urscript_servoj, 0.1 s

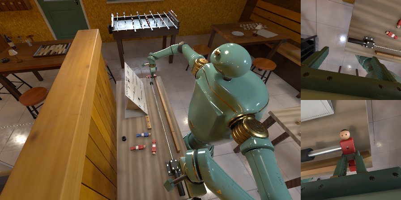R joints 102 93 -123 78 -106 77 -39, 301 -655 59, -2 1 -100, 0 -100 -1, 20. L joints 102 75 -70 119 164 -146 106, 359 359 334, 0 0 -100, 0 -100 0, 110. Torso joints 375. Base. Camera 506 452 926, -11 -67 -74, -99 17 -1
servoj([1.7868, 1.6257, -2.1532, 1.3538, -1.8424, 1.3459, -0.6732]) # right
rq_move(209) # right
servoj([1.7743, 1.3051, -1.2182, 2.0802, 2.8609, -2.5527, 1.8584]) # left
rq_move(0) # left
set_torso([0.375])
set_base([0.000, 0.000, 0.0000])

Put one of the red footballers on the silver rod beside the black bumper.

servoj([1.7823, 1.6492, -2.1334, 1.4344, -1.8887, 1.3554, -0.6088]) # right
rq_move(255) # right
servoj([1.7738, 1.3059, -1.2178, 2.0802, 2.8606, -2.5525, 1.8574]) # left
